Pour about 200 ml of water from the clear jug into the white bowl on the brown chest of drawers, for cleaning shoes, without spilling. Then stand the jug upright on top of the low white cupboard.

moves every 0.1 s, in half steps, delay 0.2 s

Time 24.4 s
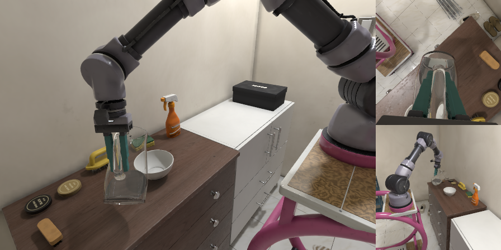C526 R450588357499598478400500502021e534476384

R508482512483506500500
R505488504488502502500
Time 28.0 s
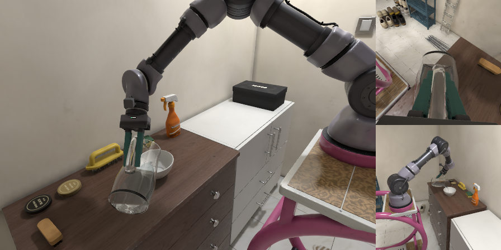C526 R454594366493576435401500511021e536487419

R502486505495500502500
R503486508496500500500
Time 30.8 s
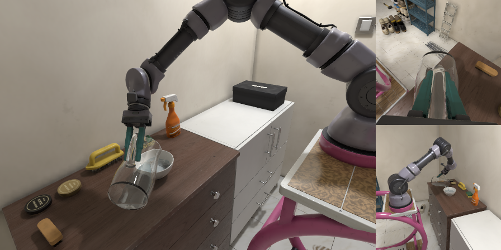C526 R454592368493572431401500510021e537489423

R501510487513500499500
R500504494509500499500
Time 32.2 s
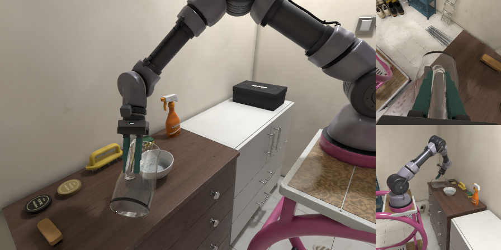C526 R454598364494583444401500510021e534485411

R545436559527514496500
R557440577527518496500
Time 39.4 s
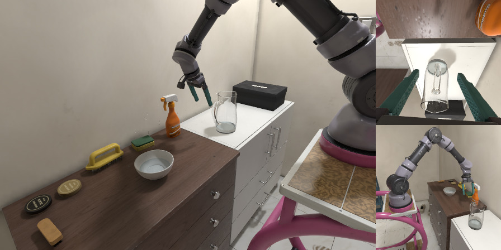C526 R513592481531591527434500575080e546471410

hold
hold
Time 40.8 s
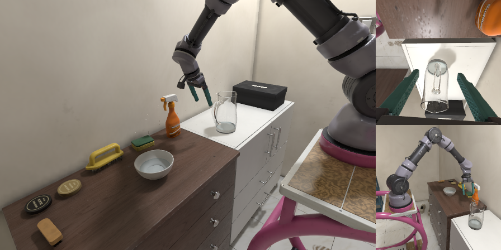C526 R513592481531591527434500575080e546471410

hold
hold
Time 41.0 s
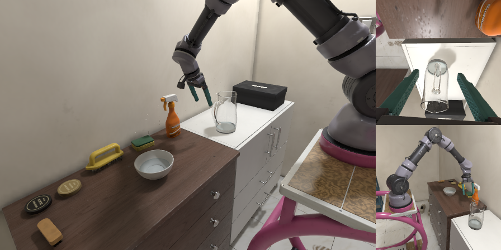C526 R513592481531591527434500575080e546471410

hold
hold
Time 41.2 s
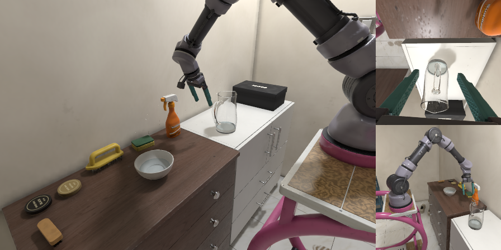C526 R513592481531591527434500575080e546471410

hold
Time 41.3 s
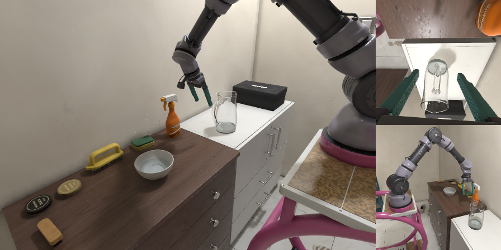C526 R513592481531591527434500575080e546471410

hold
hold
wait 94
done
